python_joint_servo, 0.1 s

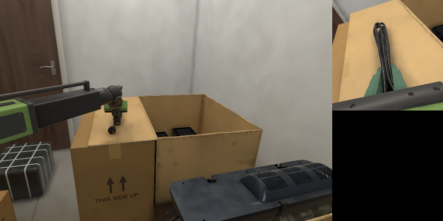R joints 55 219 37 -58 -54, 657 -643 192, 72 -15 -68, -21 -98 -1, 21. Torso joints 606. Camera -406 -501 599, 87 -35 -33, -36 -93 4
arm.servo_j([0.961, 0.219, 0.637, -1.012, -0.940])
arm.gripper.move(0.021)
torso.move(0.606)

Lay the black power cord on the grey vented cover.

arm.servo_j([0.961, 0.219, 0.637, -1.011, -0.940])
arm.gripper.move(0.012)
torso.move(0.627)
